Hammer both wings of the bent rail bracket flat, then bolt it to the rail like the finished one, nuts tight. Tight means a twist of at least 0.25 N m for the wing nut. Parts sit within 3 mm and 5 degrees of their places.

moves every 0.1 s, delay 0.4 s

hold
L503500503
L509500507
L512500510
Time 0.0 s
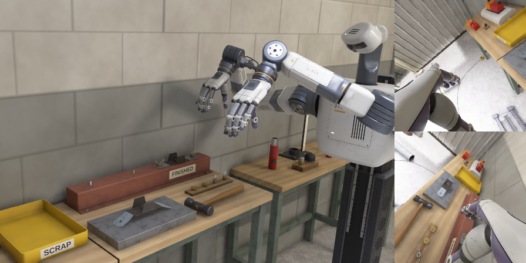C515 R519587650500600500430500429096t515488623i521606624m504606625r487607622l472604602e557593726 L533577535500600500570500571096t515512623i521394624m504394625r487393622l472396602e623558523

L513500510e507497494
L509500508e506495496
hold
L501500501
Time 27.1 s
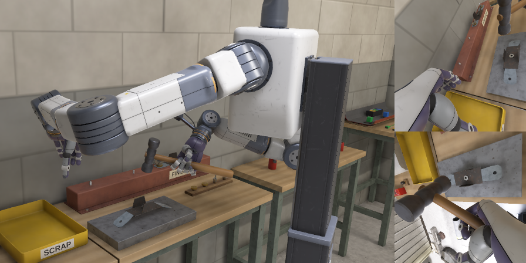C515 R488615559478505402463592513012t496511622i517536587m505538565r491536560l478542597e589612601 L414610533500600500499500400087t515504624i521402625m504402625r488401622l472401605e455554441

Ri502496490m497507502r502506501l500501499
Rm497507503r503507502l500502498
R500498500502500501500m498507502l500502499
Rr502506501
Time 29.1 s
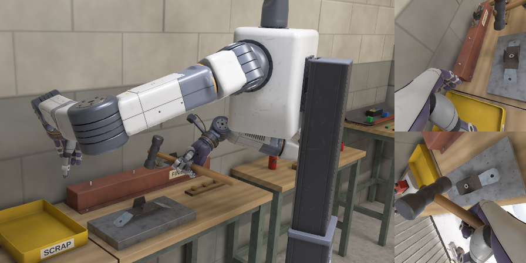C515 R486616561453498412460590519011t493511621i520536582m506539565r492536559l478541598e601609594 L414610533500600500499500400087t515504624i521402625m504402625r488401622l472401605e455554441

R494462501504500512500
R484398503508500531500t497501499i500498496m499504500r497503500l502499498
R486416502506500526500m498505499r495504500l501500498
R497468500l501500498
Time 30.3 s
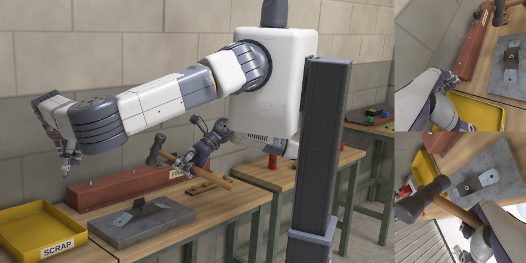C515 R486616562450497414460589520009t490513620i520535579m504539566r489537561l479542597e603608596 L413611533500600500499500400087t515504624i521402625m504402625r488401622l472401605e455554441

hold
hold
R500498499
hold
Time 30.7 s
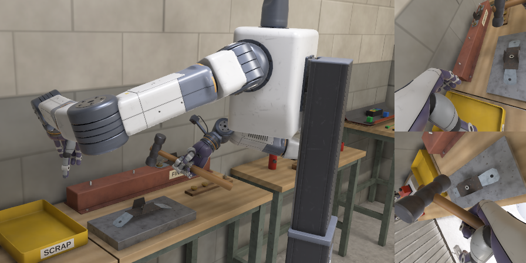C515 R486616562450497414460589520010t490513620i520535579m505539566r489537561l479542597e603608596 L414610533500600500499500400087t515504624i521402625m504402625r488401622l472401605e455554441

hold
R500500500500498499500
R500502499499496497500
R499502499499496498500
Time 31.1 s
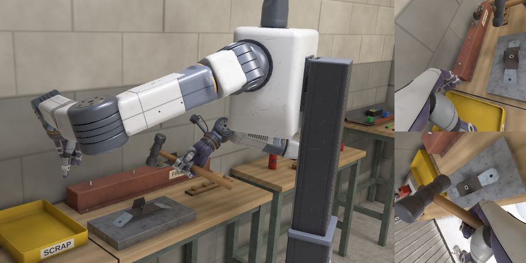C515 R486615561450497414460590520010t490513620i520535579m505539566r489537561l479542597e603608596 L414610533500600500499500400087t515504624i521402625m504402625r488401622l472401605e455554441

R500501499500498499500
R507539499499499488500
R517593497497500470500
R519599497496500468500
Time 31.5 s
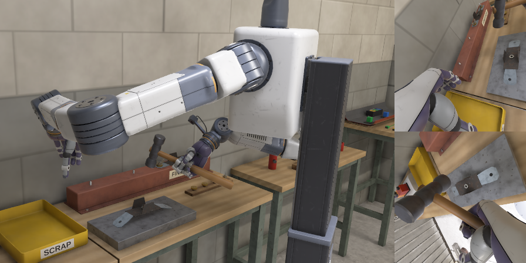C515 R486616561452497412462591518010t490513620i520535579m505539566r489537561l479542597e601608598 L414610533500600500499500400087t515504624i521402625m504402625r488401622l472401605e455554441

R502506500501500498500
R485414503507500528500t497500498m501503497r501501497l501499500
R483404503507500531500i501497494m502504496r502502496l502498500
Rt497500499r502503494l502498500
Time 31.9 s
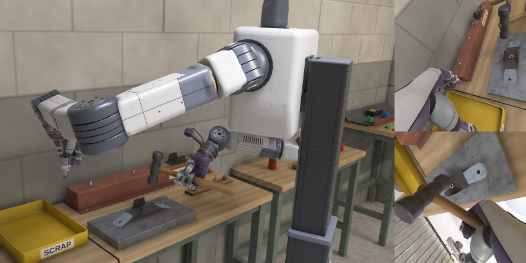C515 R490640560454504411488599511010t490513620i520536580m505539566r489537561l479542597e599609598 L414610533500600500499500400087t515504624i521402625m504402625r488401622l472401605e455554441

R506530499500500492500m502505498l501497500
R515590497496500472500m500506500r500504498l502500500
R519603497495500467500i501498495m499507502r498505501l502501500
R504517500500500494500
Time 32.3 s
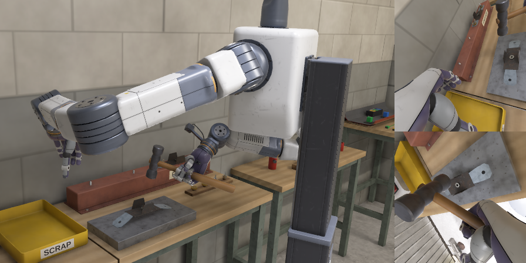C515 R486619561454497411465593515008t488513619i520534578m506538564r490536559l479542598e600608599 L414610533500600500499500400087t515504624i521402625m504402625r488401622l472401605e455554441

R487422503506500524500t502500501m499502502r499502501l501501499
R484400503507500531500i501498496m499505502r499503501l501498498
R491439501505500519500m498506501r499504500l501498497
Ri501498495m498506501r499505499
